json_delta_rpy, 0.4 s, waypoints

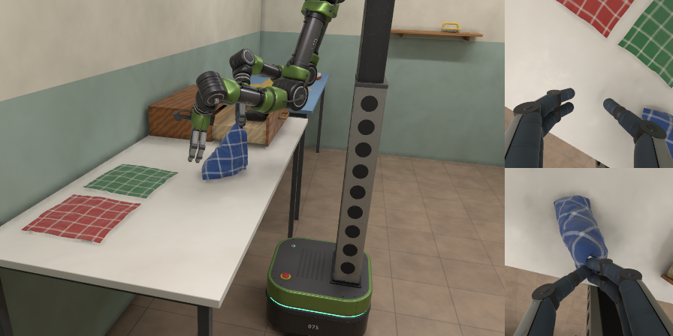R 354 232 199, 2 2 -100, 33 -95 -1, 0, tips 0 -7 145, 12 6 146, -12 4 146. L 416 589 185, 19 10 -98, 46 -89 0, 42, tips 0 30 146, 12 -29 147, -12 -29 147. Base. Camera -32 1772 642, 20 -91 -37, -97 -22 3

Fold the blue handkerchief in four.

{"right": {"position": {"x": -4.7, "y": -45.9, "z": -50.3}, "rotation": {"roll": -0.6, "pitch": 1.4, "yaw": -3.1}, "thumb": {"thumb_x": 0.0, "thumb_y": 9.7, "thumb_z": -5.0}, "index": {"index_x": 0.0, "index_y": -8.0, "index_z": -3.5}, "middle": {"middle_x": 0.0, "middle_y": -7.7, "middle_z": -3.5}}, "left": {"position": {"x": 0.1, "y": 0.0, "z": -0.2}, "thumb": {"thumb_x": 0.0, "thumb_y": -0.1, "thumb_z": -0.1}, "index": {"index_x": 0.0, "index_y": -0.1, "index_z": -0.1}, "middle": {"middle_x": 0.0, "middle_y": -0.1, "middle_z": -0.1}}, "base": {"forward": 0.0, "left": -0.1, "turn_left": 0.0}}
